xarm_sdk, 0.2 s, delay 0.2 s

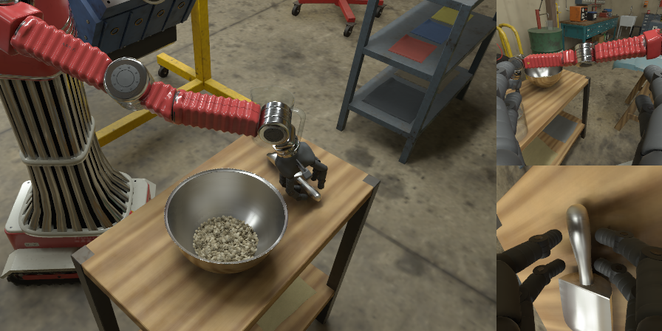R 775 -469 29, 46 2 -89, -84 -32 -44, 33, tips 18 -25 146, 18 24 147, -18 24 147, -18 -24 147. L 499 44 416, -26 -96 -7, -97 26 0, 126, tips 18 74 147, 18 -74 147, -18 -74 147, -18 74 147. Camera 513 -1221 828, 10 72 -69, 100 -8 6
right.set_servo_cartesian([774.7, -468.7, 29.2, -153.4, -7.3, -73.0])
right.set_gripper_position(221)
right.move_thumb(18.4, -24.5, 146.3)
right.move_index(18.4, 24.2, 146.6)
right.move_middle(-18.4, 24.4, 146.7)
right.move_ring(-18.4, -24.2, 146.6)
left.set_servo_cartesian([499.1, 43.6, 416.0, 179.2, -86.0, -104.2])
left.set_gripper_position(850)
left.move_thumb(18.4, 74.0, 146.6)
left.move_index(18.4, -74.1, 146.5)
left.move_middle(-18.4, -74.1, 146.5)
left.move_ring(-18.4, 74.1, 146.5)

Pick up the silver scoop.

right.set_servo_cartesian([773.5, -469.5, 28.8, -150.4, -6.6, -67.9])
right.set_gripper_position(172)
right.move_thumb(18.4, -22.2, 146.3)
right.move_index(18.4, 20.6, 146.6)
right.move_middle(-18.4, 20.8, 146.7)
right.move_ring(-18.4, -20.6, 146.6)
left.set_servo_cartesian([499.2, 43.6, 416.0, 180.0, -86.0, -104.9])
